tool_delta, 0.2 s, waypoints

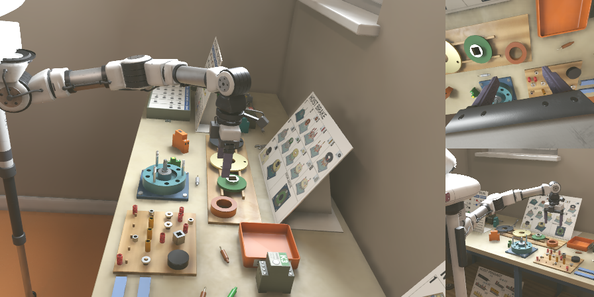R 58 516 933, 0 100 0, 11 0 -99, 90. Base. Camera 684, 5 45 89, 99 -11 0

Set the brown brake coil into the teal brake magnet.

R513492555500500500500 B500500500
